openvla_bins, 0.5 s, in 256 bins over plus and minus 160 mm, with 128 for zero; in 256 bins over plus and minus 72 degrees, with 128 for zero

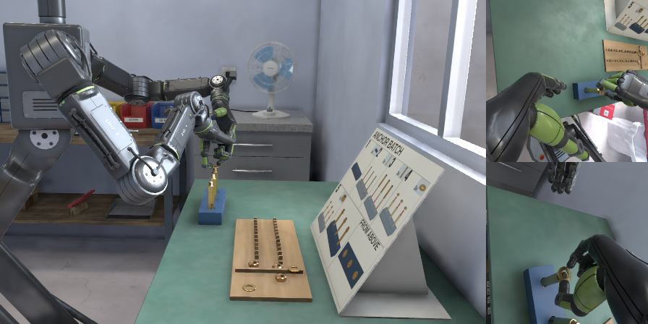R -79 19 1386, 3 97 23, 64 -20 74, 11, tips 17 28 107, 18 64 108, 7 45 64, -10 42 57, -22 41 52. L -92 -100 1536, -48 52 -71, -73 -69 -2, 96, tips 15 12 123, 21 -106 124, 4 -106 125, -13 -107 122, -28 -104 102. Base. Camera 441, 2 -97 -23

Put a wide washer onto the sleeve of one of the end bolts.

129 135 130 128 128 128 0 128 128 128 128 128 128 128 128 128 128 128 128 128 128 128 128 128 128 128 128 128 255 128 128 128 128 128 128 128 128 128 128 128 128 128 128 128 128 128 128
